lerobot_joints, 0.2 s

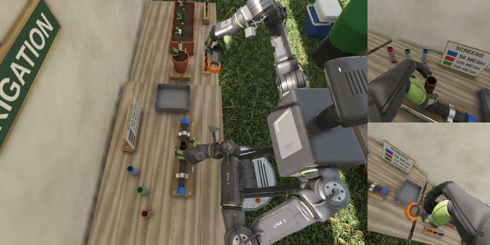R joints 152 72 -102 117 -82 102 -128, 357 -332 407, -1 0 -100, 98 -18 -1, 32, tips 14 21 124, 24 68 125, 6 68 126, -10 43 56, -22 42 51. L joints 82 29 -89 123 27 -87 145, 495 -2 178, 40 -58 -71, -82 -57 0, 51, tips 15 -14 125, 24 -80 126, 7 -80 125, -10 -40 66, -21 -39 59. Torso joints 402. Base. Camera 504 276 983, -1 -44 -90, -100 1 1
{"right_j1.pos": 151.8, "right_j2.pos": 72.3, "right_j3.pos": -102.2, "right_j4.pos": 116.7, "right_j5.pos": -82.1, "right_j6.pos": 101.7, "right_j7.pos": -128.4, "right_grip.pos": 33, "right_thumb_x.pos": 14.5, "right_thumb_y.pos": 21.4, "right_thumb_z.pos": 124.4, "right_index_x.pos": 23.6, "right_index_y.pos": 68.5, "right_index_z.pos": 125.5, "right_middle_x.pos": 6.2, "right_middle_y.pos": 68.2, "right_middle_z.pos": 125.6, "right_ring_x.pos": -10.1, "right_ring_y.pos": 43.3, "right_ring_z.pos": 55.8, "right_little_x.pos": -22.0, "right_little_y.pos": 42.1, "right_little_z.pos": 51.1, "left_j1.pos": 82.2, "left_j2.pos": 29.0, "left_j3.pos": -89.0, "left_j4.pos": 123.4, "left_j5.pos": 27.1, "left_j6.pos": -87.3, "left_j7.pos": 145.1, "left_grip.pos": 53, "left_thumb_x.pos": 15.3, "left_thumb_y.pos": -13.9, "left_thumb_z.pos": 124.7, "left_index_x.pos": 23.6, "left_index_y.pos": -79.8, "left_index_z.pos": 125.7, "left_middle_x.pos": 6.5, "left_middle_y.pos": -80.2, "left_middle_z.pos": 125.1, "left_ring_x.pos": -9.8, "left_ring_y.pos": -40.1, "left_ring_z.pos": 66.0, "left_little_x.pos": -20.9, "left_little_y.pos": -39.4, "left_little_z.pos": 59.1, "t1.pos": 402.4, "forward.pos": 0.0, "left.pos": 0.0, "turn_left.pos": 0.0}

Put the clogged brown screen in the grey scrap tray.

{"right_j1.pos": 151.7, "right_j2.pos": 72.0, "right_j3.pos": -102.1, "right_j4.pos": 116.6, "right_j5.pos": -82.0, "right_j6.pos": 101.7, "right_j7.pos": -128.1, "right_grip.pos": 18, "right_thumb_x.pos": 15.6, "right_thumb_y.pos": 46.3, "right_thumb_z.pos": 117.4, "right_index_x.pos": 22.1, "right_index_y.pos": 55.6, "right_index_z.pos": 121.5, "right_middle_x.pos": 5.9, "right_middle_y.pos": 55.1, "right_middle_z.pos": 120.7, "right_ring_x.pos": -10.2, "right_ring_y.pos": 43.6, "right_ring_z.pos": 55.6, "right_little_x.pos": -21.6, "right_little_y.pos": 42.1, "right_little_z.pos": 51.1, "left_j1.pos": 82.1, "left_j2.pos": 29.0, "left_j3.pos": -89.0, "left_j4.pos": 123.4, "left_j5.pos": 27.1, "left_j6.pos": -87.3, "left_j7.pos": 145.1, "left_grip.pos": 53, "left_thumb_x.pos": 15.4, "left_thumb_y.pos": -13.7, "left_thumb_z.pos": 124.8, "left_index_x.pos": 23.6, "left_index_y.pos": -79.8, "left_index_z.pos": 125.7, "left_middle_x.pos": 6.5, "left_middle_y.pos": -79.7, "left_middle_z.pos": 125.3, "left_ring_x.pos": -9.9, "left_ring_y.pos": -40.2, "left_ring_z.pos": 66.6, "left_little_x.pos": -20.6, "left_little_y.pos": -39.4, "left_little_z.pos": 59.2, "t1.pos": 402.4, "forward.pos": 0.1, "left.pos": 0.1, "turn_left.pos": 0.0}
